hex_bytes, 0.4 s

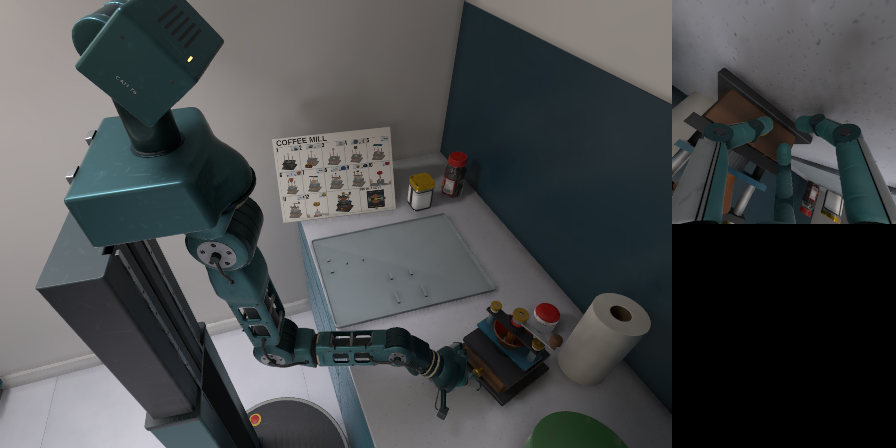R 276 950 476, 57 75 35, -64 14 76, 33, tips 0 -24 152, 21 12 152, -22 13 153. Base. Camera 991, -3 68 73, 100 4 0

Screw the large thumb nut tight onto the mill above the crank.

8018096D8800800800C64800800800800800800800800800802800803
